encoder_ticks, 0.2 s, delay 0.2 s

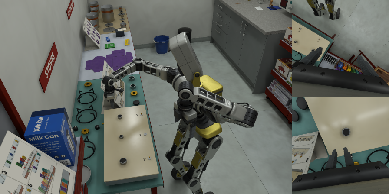R joints 91 67 -91 89 90 -90 44, 460 -395 182, 0 0 -100, 37 93 0, 22. L joints 163 53 -125 94 -48 115 -143, 329 310 490, 0 0 -100, 0 100 0, 110. Torso joints 432. Base. Camera 802 954 1285, -33 -72 -61, -89 46 -6
3086,2807,1016,3065,3077,1021,2553,22,3907,2655,623,3119,1498,3355,419,110,432,0,0,2048

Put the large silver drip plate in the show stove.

3086,2802,1017,3064,3076,1020,2556,22,3908,2659,623,3120,1497,3357,418,110,432,45,4,2175
